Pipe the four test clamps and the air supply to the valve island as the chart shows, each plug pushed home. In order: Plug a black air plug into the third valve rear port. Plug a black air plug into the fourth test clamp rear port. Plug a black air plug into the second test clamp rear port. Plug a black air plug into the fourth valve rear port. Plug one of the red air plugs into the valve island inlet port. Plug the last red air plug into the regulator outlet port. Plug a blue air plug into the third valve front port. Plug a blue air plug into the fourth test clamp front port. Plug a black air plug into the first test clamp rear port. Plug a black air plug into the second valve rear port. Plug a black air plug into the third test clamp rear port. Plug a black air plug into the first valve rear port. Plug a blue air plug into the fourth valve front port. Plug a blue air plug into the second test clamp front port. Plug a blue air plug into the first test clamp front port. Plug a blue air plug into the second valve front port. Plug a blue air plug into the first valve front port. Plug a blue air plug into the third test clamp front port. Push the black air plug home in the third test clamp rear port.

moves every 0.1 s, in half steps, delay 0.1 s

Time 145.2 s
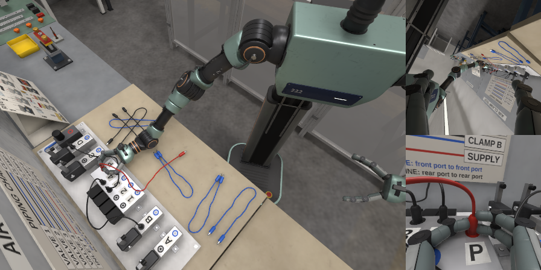C559 R397720335421501438439488578006t500487629i512511631m488510631e491666404 L633677312416534543470536412126t500575645i512426647m488426647e719656356

R508556511
R489510496502500498500
hold
R491512498
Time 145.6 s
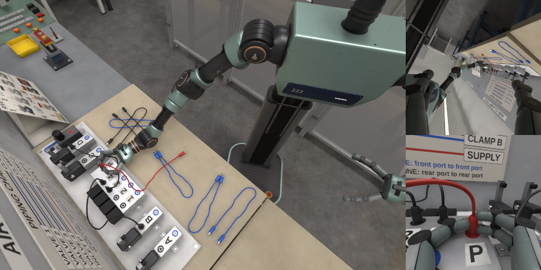C559 R397720335422504438438490578006t500487629i512510631m488510631e490666404 L633677312416534543470536412126t500575645i512426647m488426647e719656357

hold
hold
hold
R496504499500500498500 L494500499
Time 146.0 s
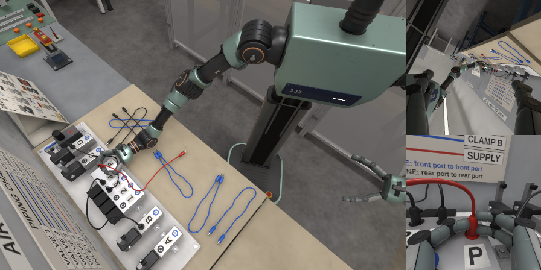C559 R396719335422503438438489578006t500487628i512510631m488510630e490666405 L633677312416534543470536412126t500575645i512426647m488426647e719656356

hold
hold
hold
R495504497500500502500m500483491
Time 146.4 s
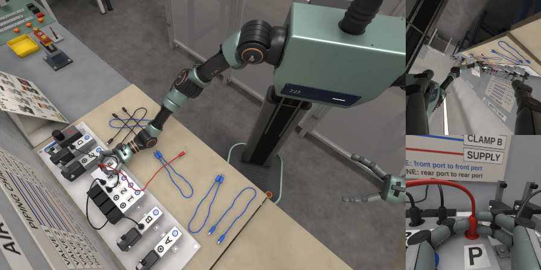C559 R396719335422504438438490578006t500487629i512510631m488510630e490665406 L633677312416534543470536412126t500575645i512426647m488426647e719656356

Rt500511493i500492494m500491495
Rt500499499i500503498m500503499
Rt500492502i500509500m500510501
Rt500491502i500510501m500510501
